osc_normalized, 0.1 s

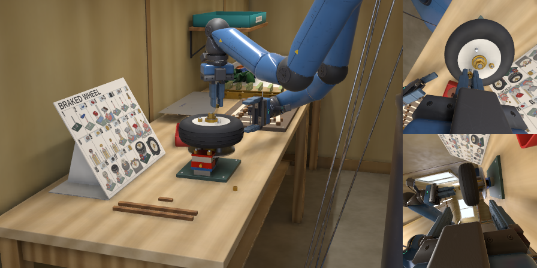R 389 -243 129, 41 91 0, 0 0 -100, 88. L 465 -77 211, 1 0 -100, 89 45 0, 12. Camera 179 1456 556, 21 -94 -28, -98 -21 -1

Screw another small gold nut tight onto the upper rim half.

[0.000, 0.000, 0.000, 0.000, 0.000, 0.000, -0.87, 0.012, -0.018, -0.001, 0.002, 0.012, 0.052, 1.00]
